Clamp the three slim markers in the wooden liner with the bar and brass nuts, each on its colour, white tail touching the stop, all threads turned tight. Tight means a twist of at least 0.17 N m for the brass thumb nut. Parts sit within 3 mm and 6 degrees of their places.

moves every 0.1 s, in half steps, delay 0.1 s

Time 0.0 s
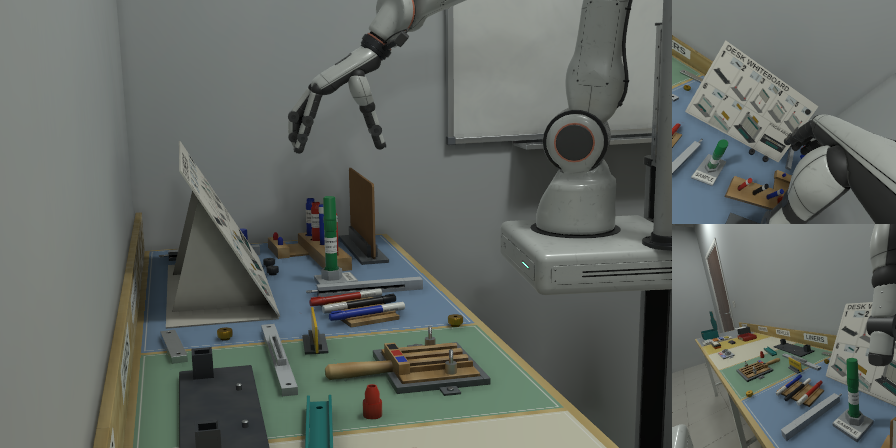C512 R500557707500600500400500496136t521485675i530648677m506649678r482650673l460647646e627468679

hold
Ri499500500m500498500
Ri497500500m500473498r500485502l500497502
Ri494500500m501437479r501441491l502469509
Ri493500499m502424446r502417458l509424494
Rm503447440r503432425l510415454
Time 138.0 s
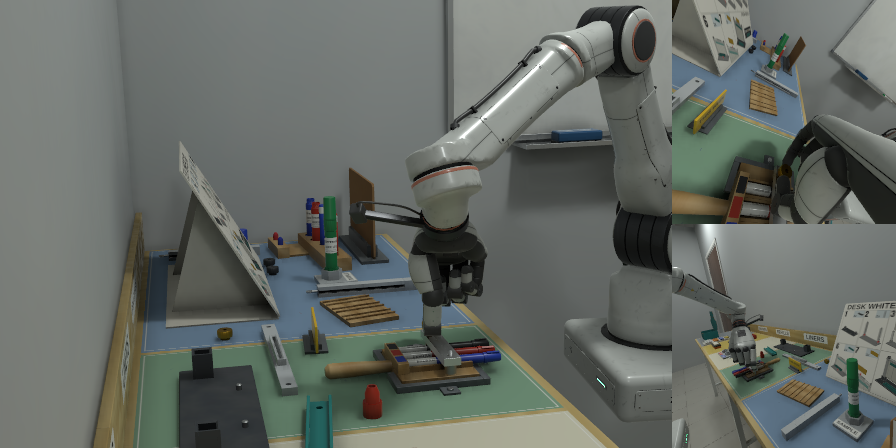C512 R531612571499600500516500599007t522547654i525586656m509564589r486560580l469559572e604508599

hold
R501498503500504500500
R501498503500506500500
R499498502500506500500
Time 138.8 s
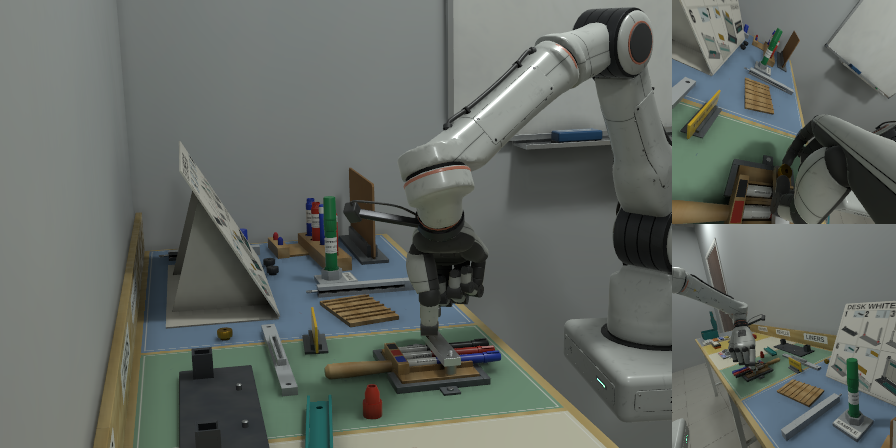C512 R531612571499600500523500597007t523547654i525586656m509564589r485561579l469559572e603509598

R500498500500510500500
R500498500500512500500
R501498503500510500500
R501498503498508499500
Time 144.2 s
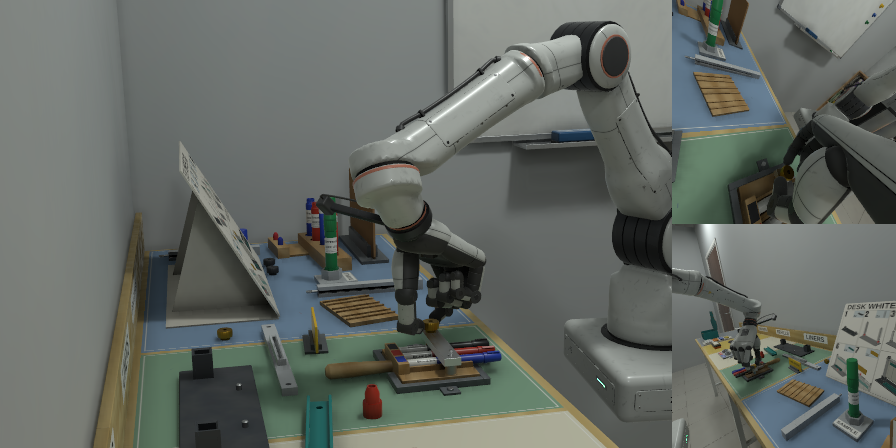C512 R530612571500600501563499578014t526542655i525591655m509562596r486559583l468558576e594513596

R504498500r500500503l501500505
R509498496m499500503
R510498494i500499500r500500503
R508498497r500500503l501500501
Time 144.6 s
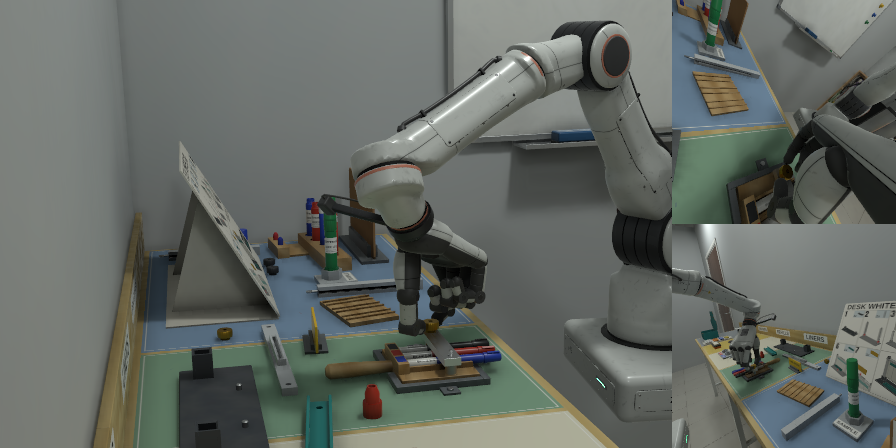C512 R531612571500600501563499578015t525541654i525593656m509561604r486558589l469556583e594513596

R504498500r500500503
hold
R502498501r500499502
hold
Rt500501500i500499500
R501498503t499505500i500495500
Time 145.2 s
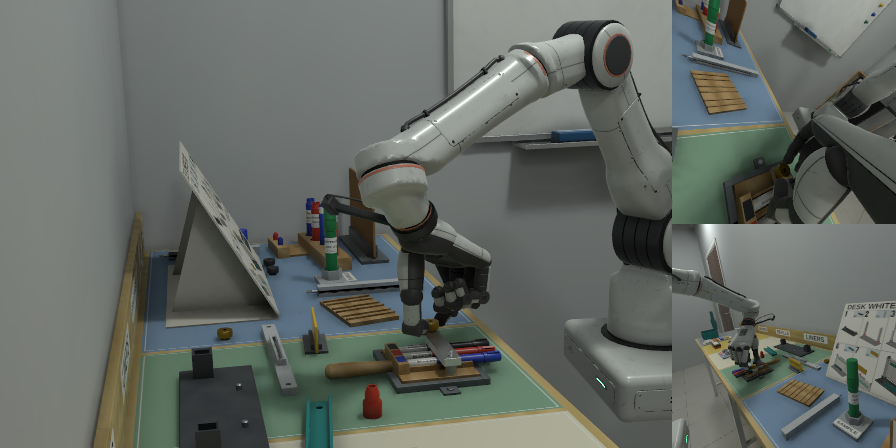C512 R532612570500600501563499578015t525541654i525592656m508561605r486557594l470556584e595513596

R500498504
Ri501495500
Rt500497500i500495500
R501498503t501498500i500499500
Rt501504498i501495497m500501499r500500499l500500499
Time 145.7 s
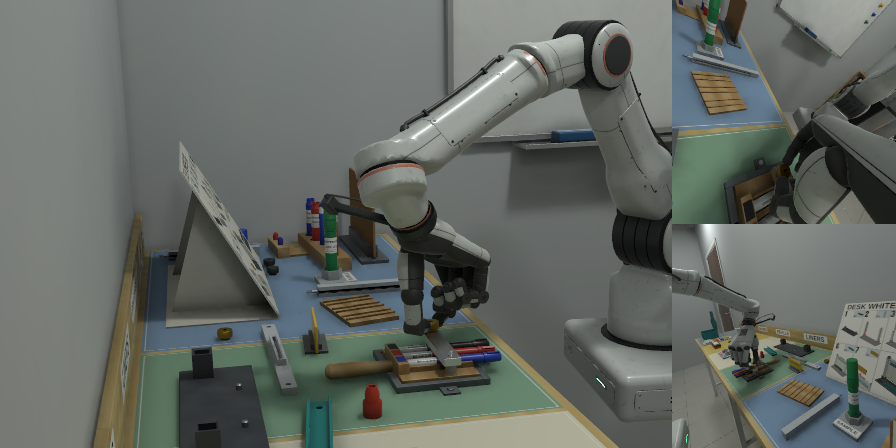C512 R531611570500600501563499578009t524544654i525588657m508561605r486557594l470556584e595513596

Rt501512496i502488494m501500496r500500496l500500496
Rt502518493i503483491m501500495l501500496
R501498503500504500500t502516493m500500495r500500496l501501496
R502498501500510500500t502517493i503483492m500500495r500500496l501501496
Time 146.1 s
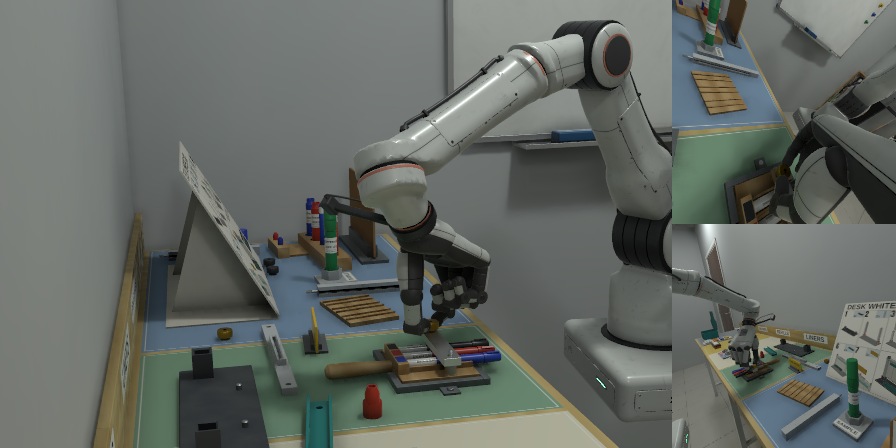C512 R531612570500600501563499578006t524546654i525585656m509561601r486557590l470556581e595513596

R502498501499512502500m500500496r500500496
R502498501497512501500m500500496r500501496l500501497
R502498501498512499500m500500496r500501496l500501497
R500500500500512500500m500500496r499501496l500501497
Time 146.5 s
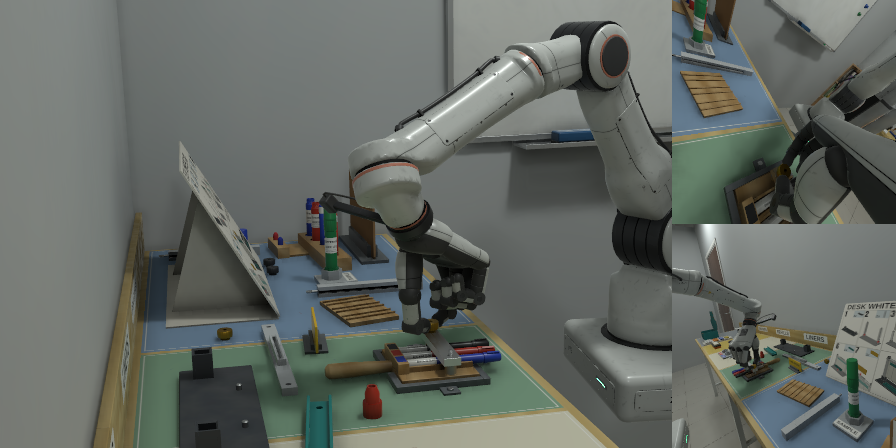C512 R531612570500600501569500572006t523546654i525585656m509562595r486557586l470557577e594513597

R502500501500512500500m500501496r499501496l500501497
R502498501500512500500
R502500501500512500500m500502498r500502498l500501498
R502500501500512500500
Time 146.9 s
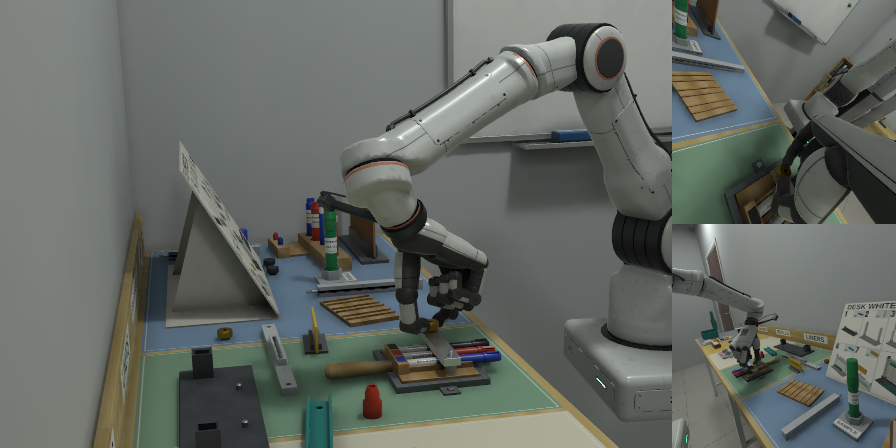C512 R531612570500600501575499566006t522547654i525585656m509562590r486558581l469559573e592514597

R502500501498510499500
R503500499498508499500t506517493r499502499
R503498499500506500500
hold
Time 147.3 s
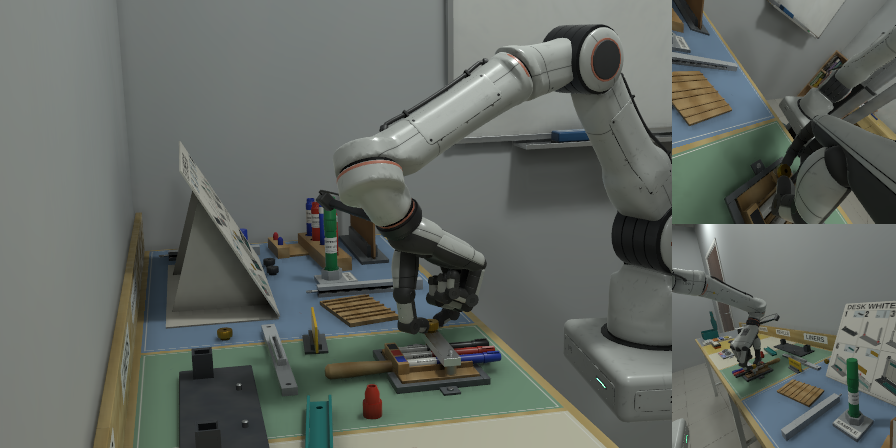C512 R531612570500600500579499561007t521547654i525585656m509564589r486560580l469559572e591514597

R501498503500498500500
hold
hold
hold
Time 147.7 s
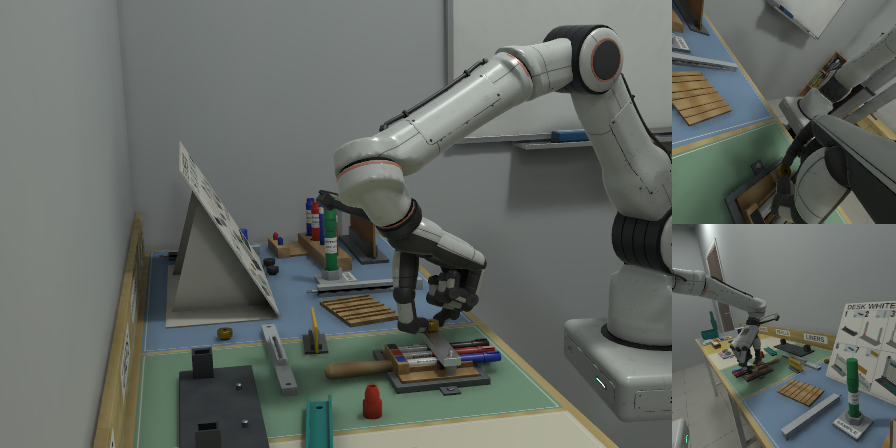C512 R531612570500600501579499561007t522547654i525585656m509564589r485561579l469559572e591514597

hold
Rt504510496i502490496
Rt500501500i500499500
Rt500499500i500501500
R502500501t500499500
Rt501498499i500501499
Rt501498500i500502500
Rt501492501i499508500m500499505r500499502l500499502
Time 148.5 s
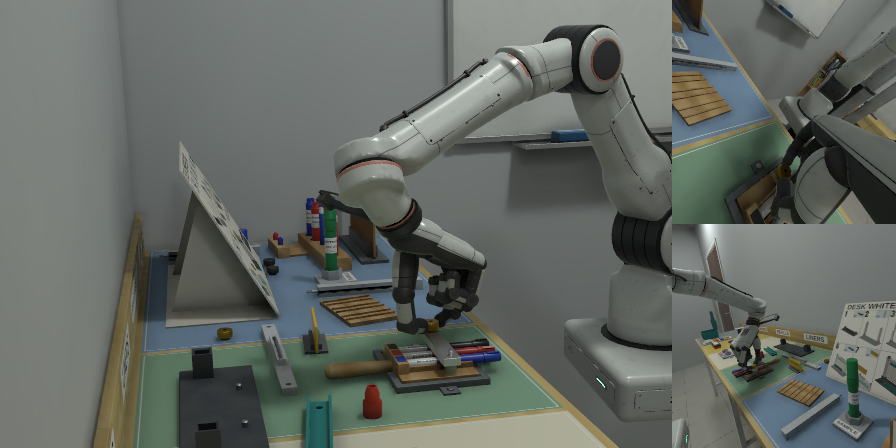C512 R531612570500600501579499561011t521544654i525588656m509564589r485561579l469559572e591514597

Rt501493501i498509500m500498510r500497509l501497508
Rt502496500i499505500m500498511r500499507l501498505
Rm500500508r500499504l502497505
R501492503i500499500m500500506r500500503l501498504
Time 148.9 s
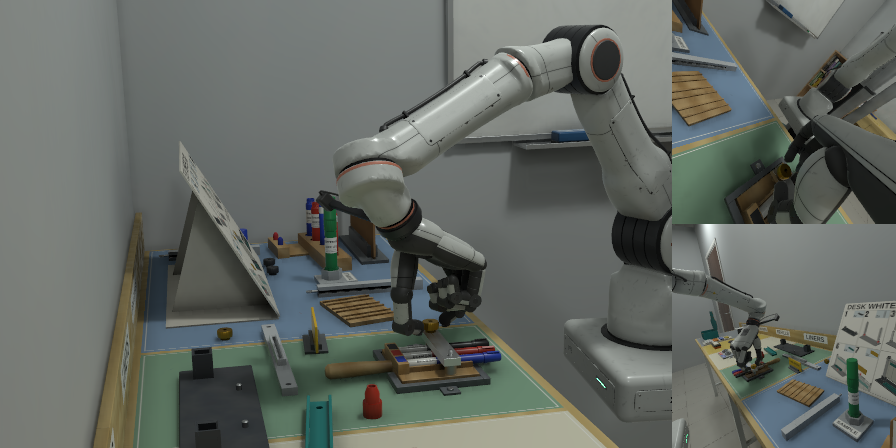C512 R531612570500600501579499561020t523537654i524596656m509561600r486559587l469557578e591515597

R502482501r500501504l501498504
R495466502500498500500r500500503
R483452502500490500500r500500503l500500502
R461454502500478500500l500501502
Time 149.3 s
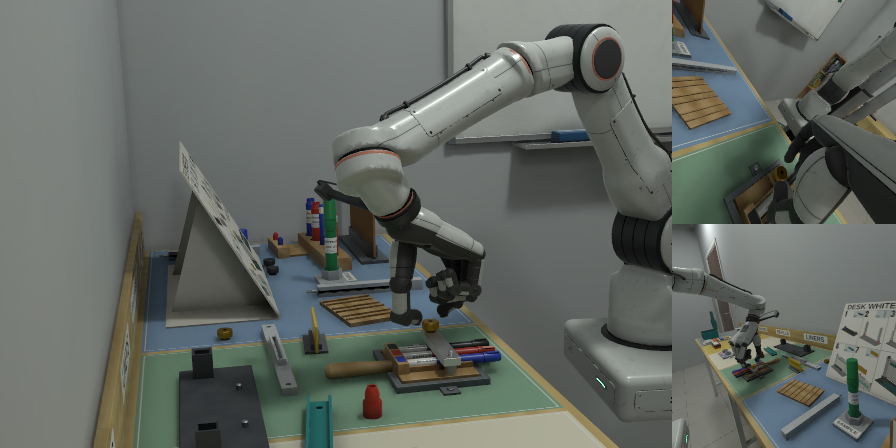C512 R529605570500600500577499563020t524537654i524596656m509562605r486558591l470554583e592514597

R429474502500462500500r500499502
R403494499500448500500
R392506496499442502500r500499501
R386508490501442503500
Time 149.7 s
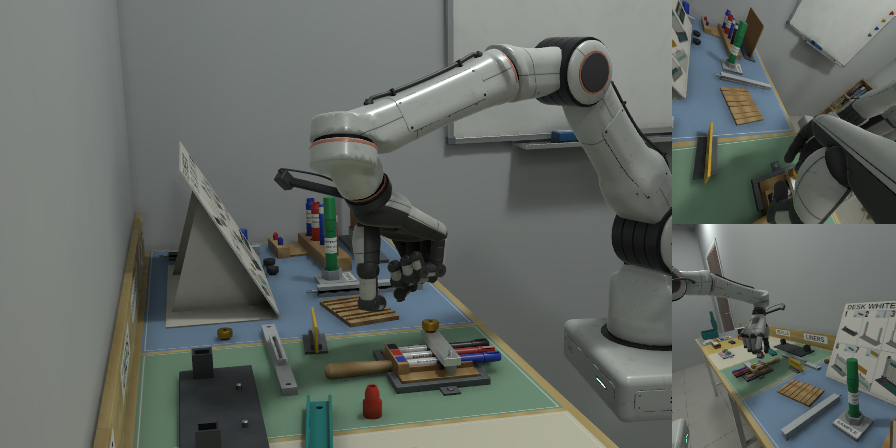C512 R513602570502600500555499583020t524537654i524596656m509562605r486558593l469555584e586519594

R381504481500442504500
R378502475500442504500
R377498477500442504500m500500501
R374498482500442504500
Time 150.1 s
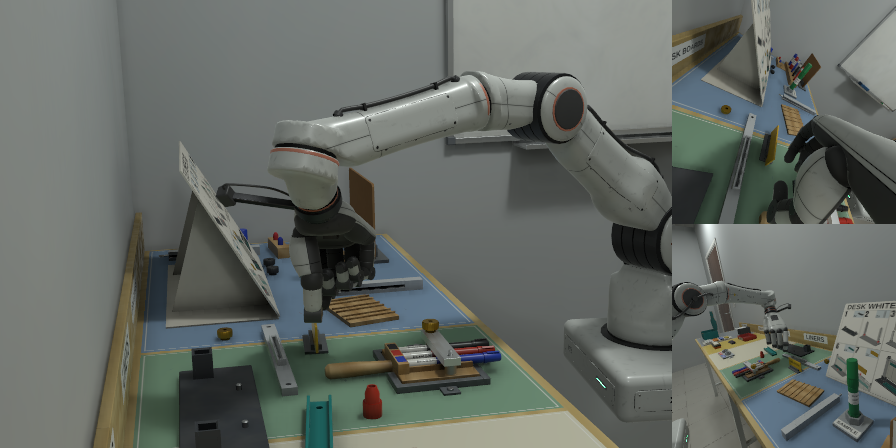C512 R487603565502600500515499599020t524537654i524596656m509562605r486557593l469555584e575531587

R372496490497440505500
R380496510497446505500
R396496543499462506500
R421496578
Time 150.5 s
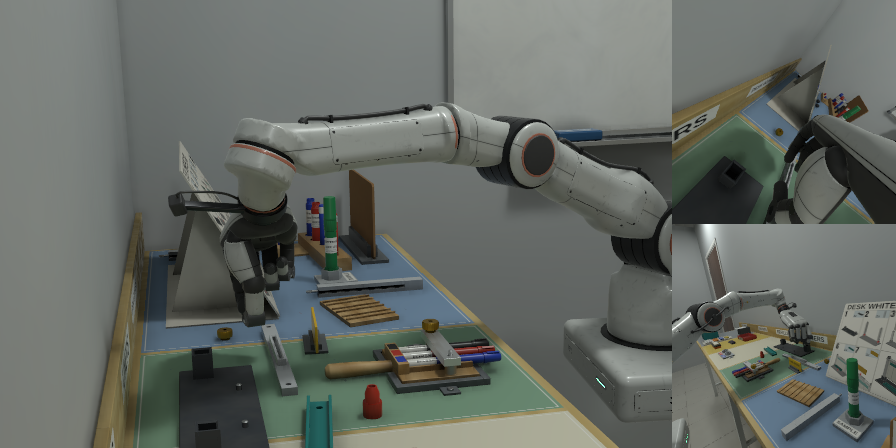C512 R461603566503600501475500597020t524537654i524596656m509561606r486557593l470555584e564547584

R455496605497504505500
R479502615497514505500
R491514613498520504500
R498528587501518503500
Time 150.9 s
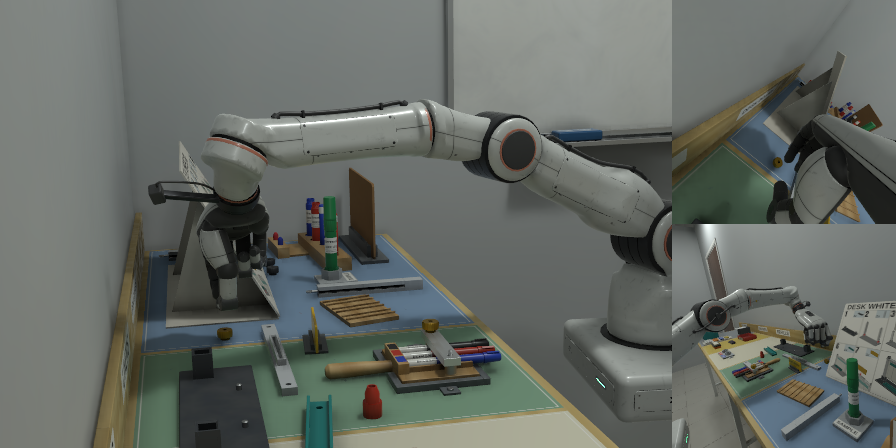C512 R452604588501600499478501598020t524537654i524596656m509561606r486557593l470555584e560546593

R499542554501510503500
R501544525501504503500
R502534510502502501500
R501518503
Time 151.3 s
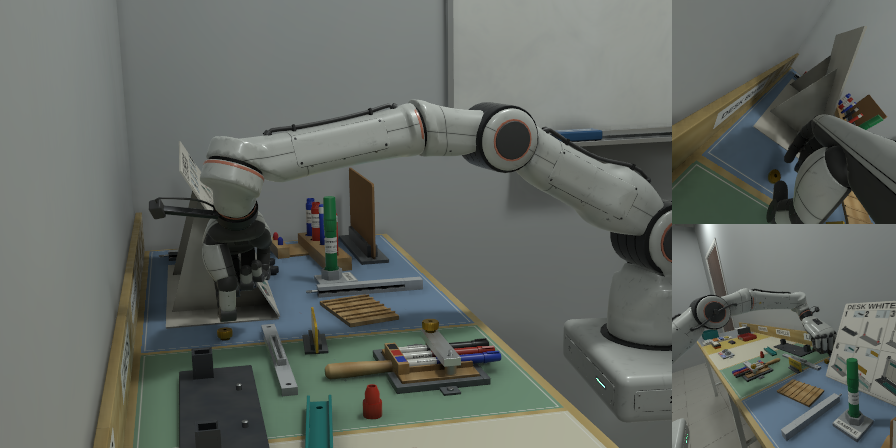C512 R452613598500600499485501599020t524537654i524596656m509561606r486557593l470555584e560543599

hold
hold
hold
R504500502
R502504501
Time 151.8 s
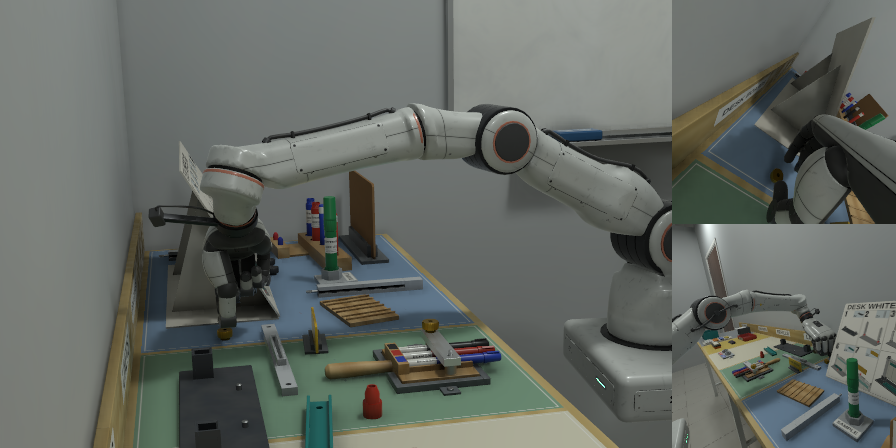C512 R452615598500600500485500599020t524537654i524596656m509561606r486557593l470555584e560543598

R502508501
R502510501
R502510501
R502510501
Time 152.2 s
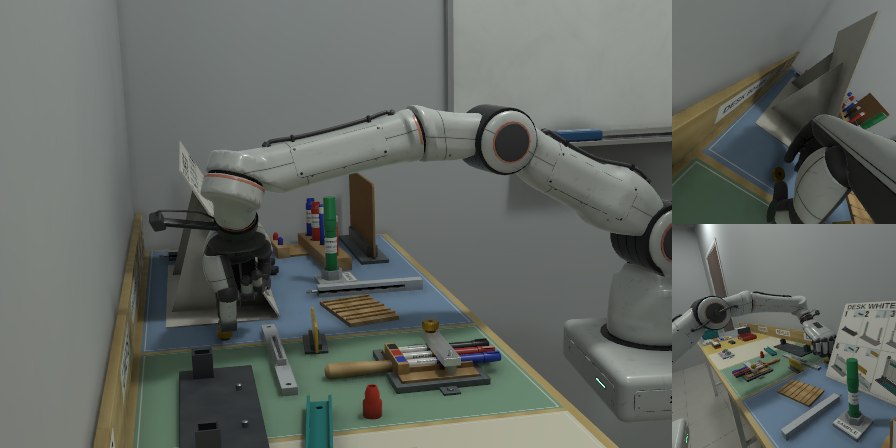C512 R452617598500600500485500599020t524537654i524596656m509561606r486557593l470555584e560544598

R502510501
R502510501
R502508501
R501506503
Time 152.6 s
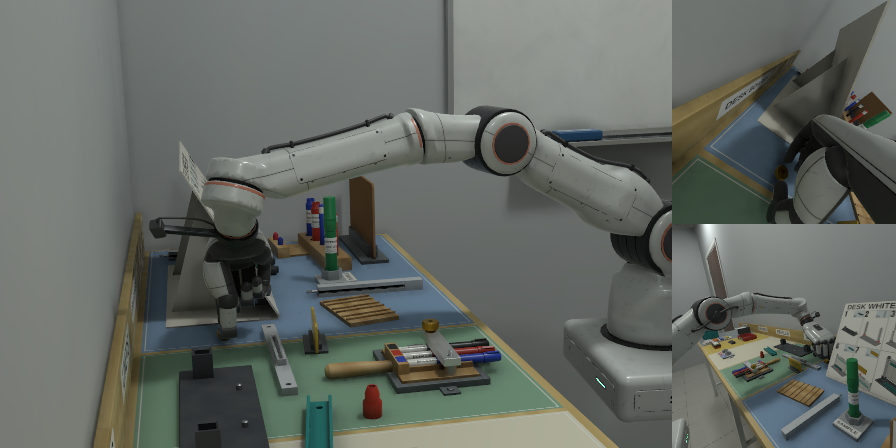C512 R452619598500600500485500599020t524537654i524596656m509561606r486557593l470555584e560544598

R501504503
R501504503
R502502501
hold
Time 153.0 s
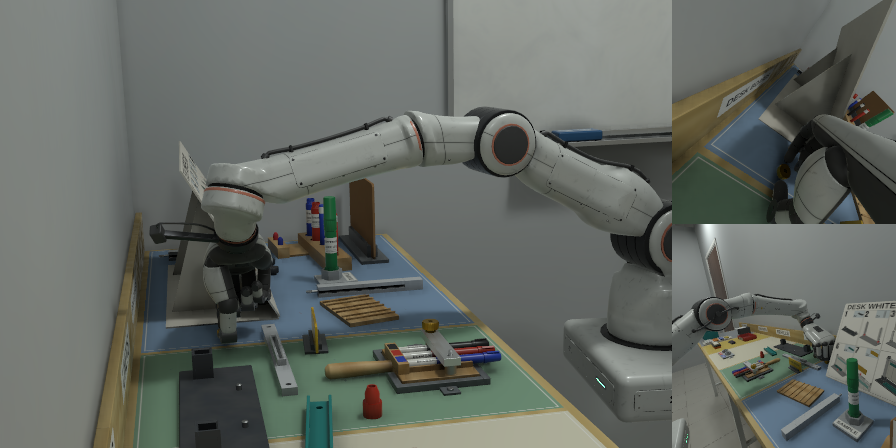C512 R452621598500600500485500599020t524537654i524596656m509561606r486557593l470555584e559544598

hold
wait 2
R503498504t501505500i501495500
R502498505
Ri500495500
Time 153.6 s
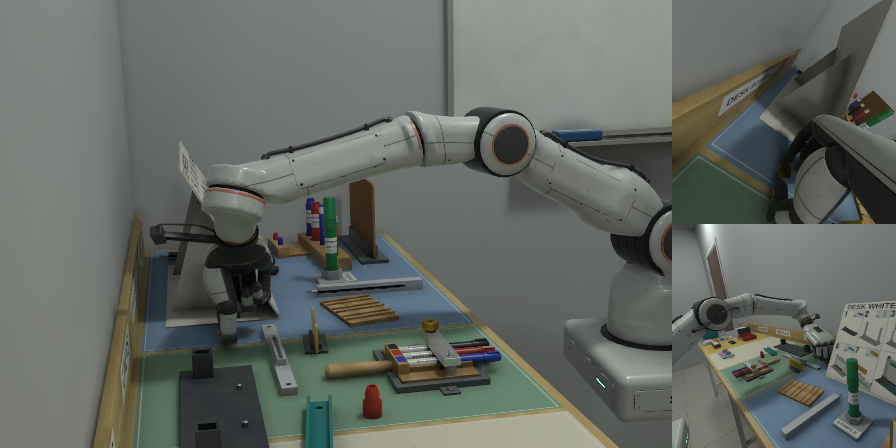C512 R452621598500600500485500599018t524538654i524594656m509561606r486557593l470555584e559544598

Ri500495500
Rt500501500i501495500
Rt500502500i501495500
Rt500503500i501495500
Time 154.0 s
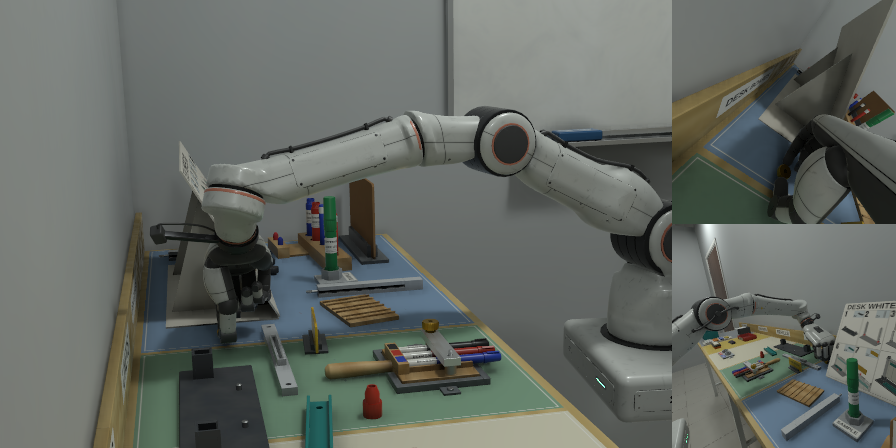C512 R452621598500600500485500599011t525543654i525588657m509561606r486557593l470555584e559544598

Rt499500500i500499499
Rt500502499i500498498m500500498r500500499l501501499
Rt500504498i500496497m500499495r500500496l501501496
Rt501505498
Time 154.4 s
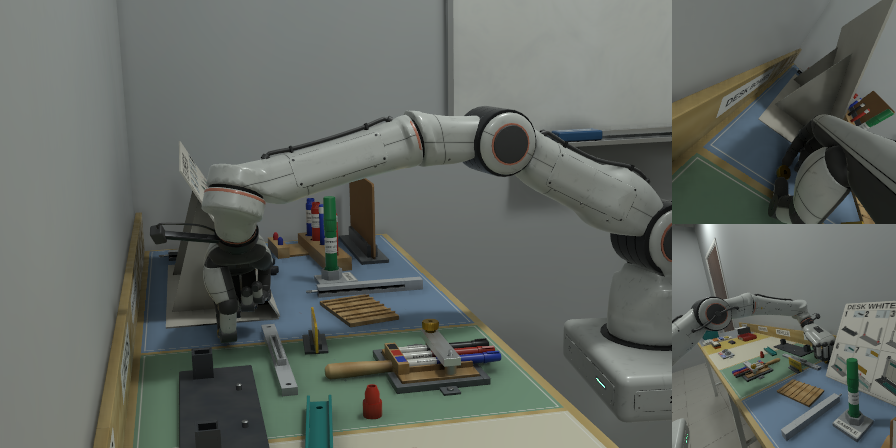C512 R452621598500600500485500599010t524543654i525586656m509562605r486557593l470555584e559544598

Rt501506498i501494498m500500495r500500496l501501496
R502486501m500500495r500500496l501501497
R503472499m500500495r500501496l501501497
R507450495m500500496r500501496l500501497
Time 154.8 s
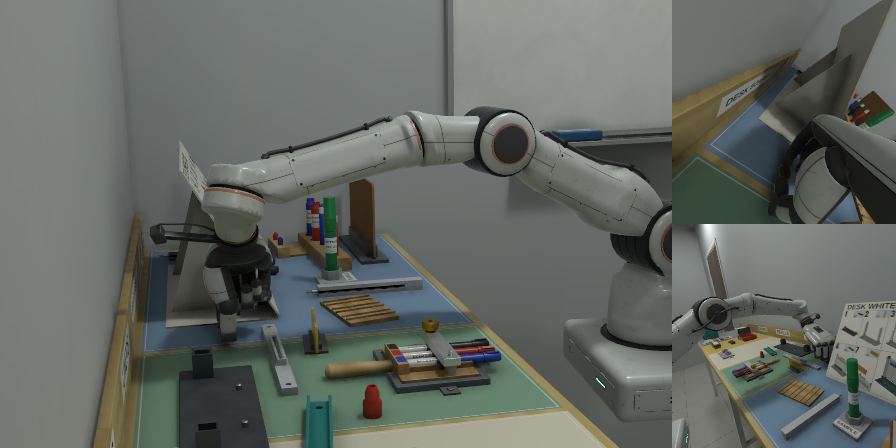C512 R452621598500600500485500599008t525544654i525585656m509561598r486557588l470557579e559544598

R515434485500498500500m500500496r500501496l500501497
R536432458500494500500m500500496r500501496l500501497
R555442429500490500500
R568462413500490500500m500501497r499501497l500501497
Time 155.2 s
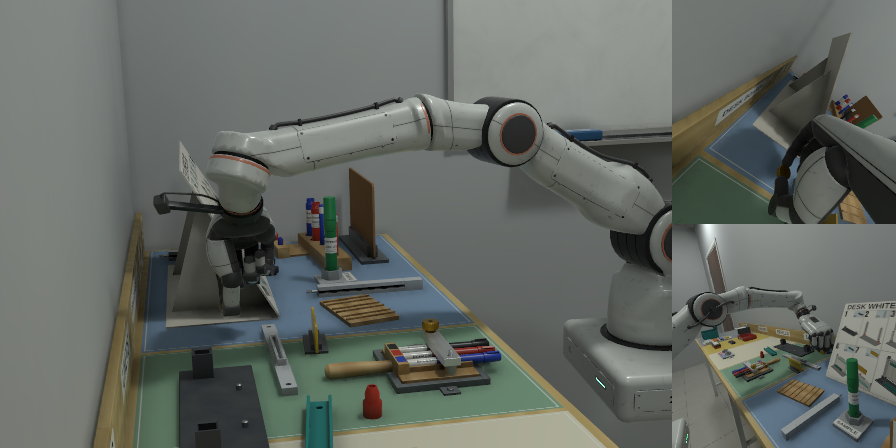C512 R455608593500600500483500599008t525544654i525585656m509561593r486558583l470558575e563539597

R571480411500490500500
R574492405501488498500m500502498r499502498
R577496405499488497500
R578500410498492499500
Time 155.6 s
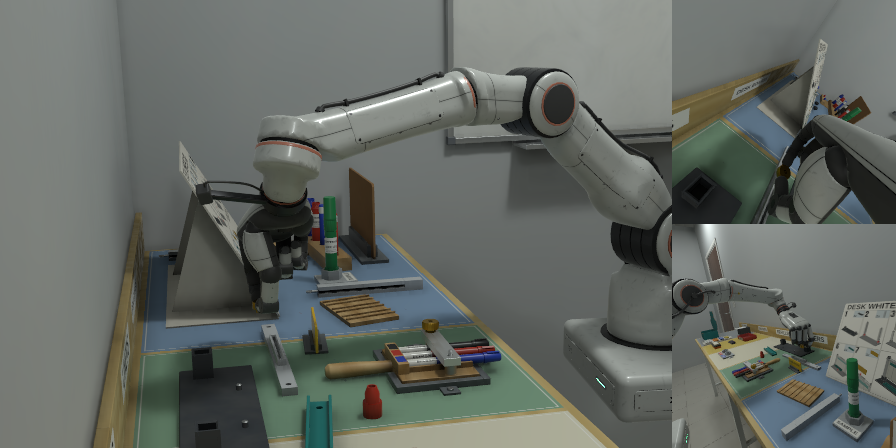C512 R470603573499600500475499597008t525544654i525585656m509562590r486560580l469559572e575529591

R584498415
R592498426499506497500
R602498443499514497500
R611498472499528497500
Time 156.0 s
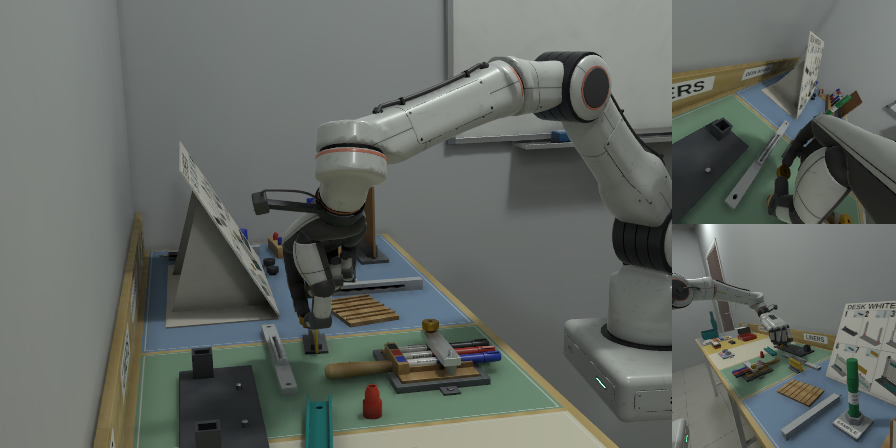C512 R489603554499600500473499596009t525544654i525585656m509563589r485560579l469559572e585523586

R618494494499538497500
R620486495499526497500
R616480488499506497500
R607484486500492496500
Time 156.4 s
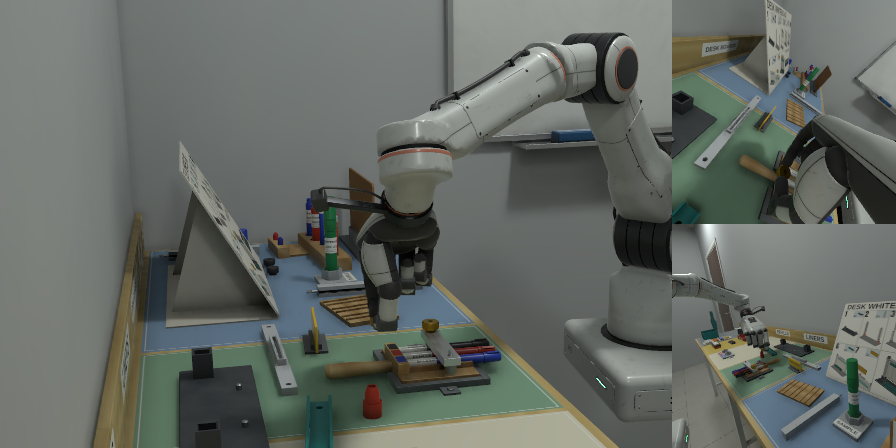C512 R514602549498600500493500600009t525544654i525585656m509563589r485560579l469559572e596516587

R591496484500484496500
R560520488500488496500
R532536494500494496500
R512536499
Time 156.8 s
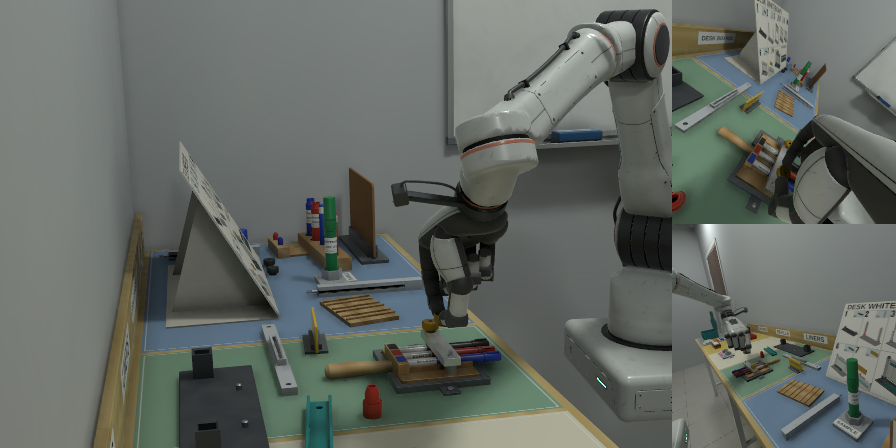C512 R533601546499600500485500599009t525544654i525585656m509563589r485560579l469559572e607510592

R504524502
R501510503500500500500
hold
hold
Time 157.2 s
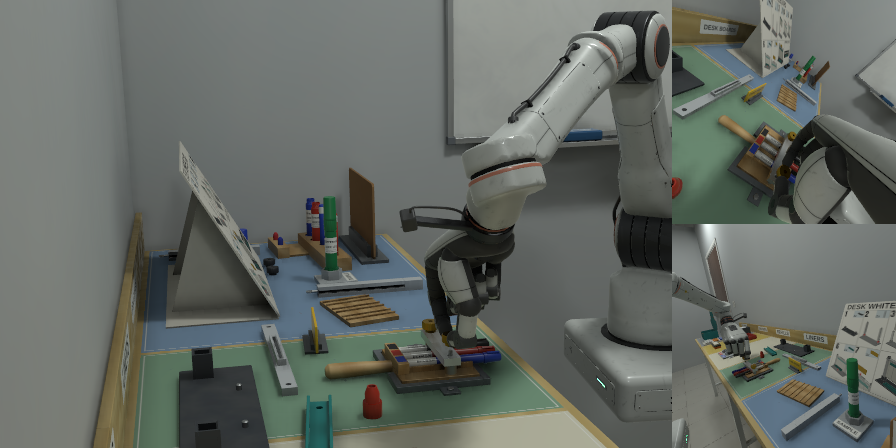C512 R535608545500600500484500599009t525544654i525585656m509563589r485560579l469559572e607510590

hold
R501498503
R501502503
R501506503498500499500
R499508502
